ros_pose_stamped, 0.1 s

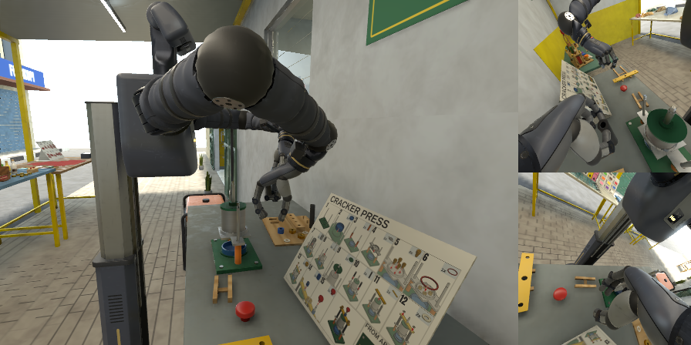R 319 -265 252, 0 0 -100, -80 61 0, 32, tips 15 23 125, 24 70 125, 7 70 126, -10 40 66, -21 39 59. L 401 26 291, -34 -2 -94, -4 100 -1, 8, tips 18 -30 107, 18 -62 108, 6 -44 63, -10 -42 56, -22 -42 51. Base. Camera 162 -871 466, 20 97 -17, 98 -20 1
right_pose: {position: {x: 0.3187, y: -0.2652, z: 0.2518}, orientation: {x: -0.444, y: 0.896, z: 0.001, w: 0.001}}
right_gripper: {position: 0.0321}
right_thumb: {thumb_x: 0.0150, thumb_y: 0.0231, thumb_z: 0.1247}
right_index: {index_x: 0.0241, index_y: 0.0704, index_z: 0.1250}
right_middle: {middle_x: 0.0067, middle_y: 0.0701, middle_z: 0.1255}
right_ring: {ring_x: -0.0099, ring_y: 0.0401, ring_z: 0.0659}
right_little: {little_x: -0.0213, little_y: 0.0388, little_z: 0.0593}
left_pose: {position: {x: 0.4011, y: 0.0255, z: 0.2905}, orientation: {x: 0.019, y: -0.985, z: 0.006, w: 0.172}}
left_gripper: {position: 0.0079}
left_thumb: {thumb_x: 0.0178, thumb_y: -0.0302, thumb_z: 0.1067}
left_index: {index_x: 0.0178, index_y: -0.0618, index_z: 0.1085}
left_middle: {middle_x: 0.0065, middle_y: -0.0443, middle_z: 0.0626}
left_ring: {ring_x: -0.0096, ring_y: -0.0422, ring_z: 0.0564}
left_little: {little_x: -0.0218, little_y: -0.0416, little_z: 0.0514}
base: {forward: 0.0000, left: 0.0000, turn_left: 0.000}

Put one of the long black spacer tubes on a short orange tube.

right_pose: {position: {x: 0.3185, y: -0.2650, z: 0.2515}, orientation: {x: -0.444, y: 0.896, z: 0.001, w: 0.000}}
right_gripper: {position: 0.0319}
right_thumb: {thumb_x: 0.0151, thumb_y: 0.0231, thumb_z: 0.1248}
right_index: {index_x: 0.0241, index_y: 0.0705, index_z: 0.1249}
right_ring: {ring_x: -0.0100, ring_y: 0.0400, ring_z: 0.0655}
right_little: {little_x: -0.0208, little_y: 0.0385, little_z: 0.0587}
left_pose: {position: {x: 0.3576, y: 0.0017, z: 0.3094}, orientation: {x: -0.059, y: -0.983, z: -0.007, w: 0.173}}
left_gripper: {position: 0.0000}
left_thumb: {thumb_x: 0.0176, thumb_y: -0.0340, thumb_z: 0.1042}
left_index: {index_x: 0.0189, index_y: -0.0538, index_z: 0.1048}
left_middle: {middle_x: 0.0065, middle_y: -0.0444, middle_z: 0.0625}
left_ring: {ring_x: -0.0098, ring_y: -0.0416, ring_z: 0.0565}
left_little: {little_x: -0.0212, little_y: -0.0409, little_z: 0.0522}
